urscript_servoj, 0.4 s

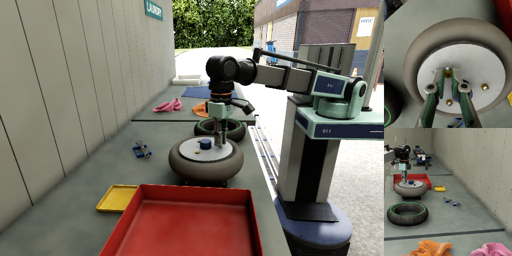R joints 52 102 124 124 0 -102 -112, 480 -544 134, 0 0 -100, 87 -49 0, 12. Torso joints 528. Base. Camera 1134 -547 429, -93 -13 -36, -12 99 -3
servoj([0.9021, 1.7753, 0.124, 0.124, -0.0012, -1.7738, -1.9555])
rq_move(223)
set_torso([0.528])
set_base([0.000, 0.000, 0.0000])

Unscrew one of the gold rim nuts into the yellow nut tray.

servoj([0.9147, 1.8128, 0.143, 0.143, -0.0017, -1.8106, -1.8096])
rq_move(254)
